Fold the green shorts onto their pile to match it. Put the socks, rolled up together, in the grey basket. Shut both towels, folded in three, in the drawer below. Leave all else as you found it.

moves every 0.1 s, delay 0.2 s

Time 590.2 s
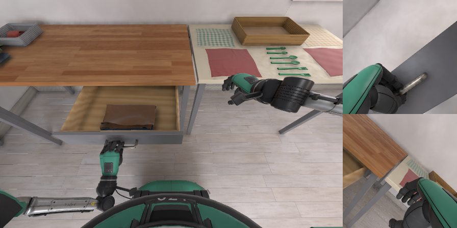C557 R554590333495597525483474595044t515518625i521576626m504576626r487577622l472578609e627534245 L443639300500551586501586449000t514460623i520452624m504452622r488448620l473447609e388573243 E500549

L500494518
L500494518
L500495519
L500495519
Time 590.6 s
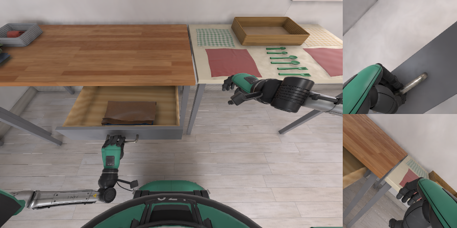C557 R554590333495597525483474595044t515518625i521576626m504576626r487577622l472578609e627534245 L443639307500551586500586449000t514460623i520452624m504452622r488448620l473447609e388573245 E500549

L500494518
L500494518
L500494518
L500494519
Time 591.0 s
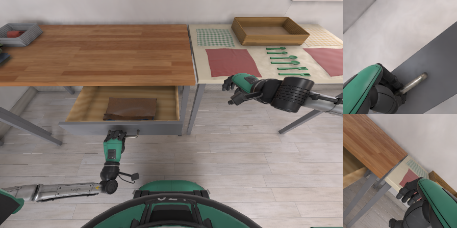C557 R554590333495597525483474595044t515518625i521576626m504576626r487577622l472578609e627534245 L443639313500551586500586449000t514459623i520452624m504452622r488448620l473447609e389573247 E500549

L500494518
L500494518
L500494518
L500494519
